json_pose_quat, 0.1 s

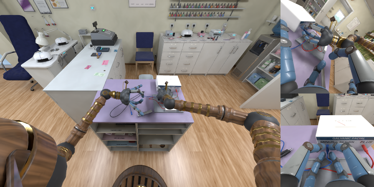R 797 -70 48, 87 13 -47, -22 -75 -63, 24, tips 0 -22 180, 20 0 178, 0 21 178, -20 0 178. L 614 77 122, 18 -97 -17, 4 -17 98, 20, tips 0 20 162, 146 0 158, 0 -20 163, -144 0 159. Base. Camera 116 14 702, 68 12 -72, 17 -98 0
{"right": {"position": [0.797, -0.070, 0.048], "rotation": [0.234, -0.814, 0.269, -0.459], "gripper": 0.024, "thumb": [0.000, -0.022, 0.180], "index": [0.020, 0.000, 0.178], "middle": [0.000, 0.021, 0.178], "ring": [-0.020, 0.000, 0.178]}, "left": {"position": [0.614, 0.077, 0.122], "rotation": [0.641, 0.762, 0.073, 0.057], "gripper": 0.020, "thumb": [0.000, 0.020, 0.162], "index": [0.146, 0.000, 0.158], "middle": [0.000, -0.020, 0.163], "ring": [-0.144, 0.000, 0.159]}, "base": [0.000, 0.000, 0.000]}

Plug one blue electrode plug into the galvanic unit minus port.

{"right": {"gripper": 0.036, "thumb": [0.000, -0.027, 0.179], "index": [0.028, 0.000, 0.179], "middle": [0.000, 0.027, 0.179], "ring": [-0.028, 0.000, 0.179]}, "left": {"position": [0.599, 0.091, 0.117], "rotation": [0.539, 0.835, 0.094, 0.058], "gripper": 0.021, "middle": [0.000, -0.020, 0.162], "ring": [-0.146, 0.000, 0.157]}, "base": [0.000, 0.000, 0.001]}
